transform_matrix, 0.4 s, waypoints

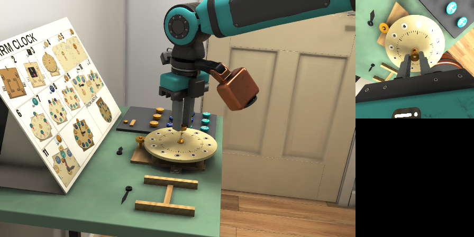R 600 -299 83, 0 0 -100, -69 -73 0, 21. Camera 602 520 439, 1 -92 -39, -100 -4 6
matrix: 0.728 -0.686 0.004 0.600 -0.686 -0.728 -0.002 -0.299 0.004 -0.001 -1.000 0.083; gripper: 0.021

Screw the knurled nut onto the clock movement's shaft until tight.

matrix: 0.728 -0.685 0.003 0.600 -0.685 -0.728 -0.001 -0.299 0.003 -0.001 -1.000 0.076; gripper: 0.000
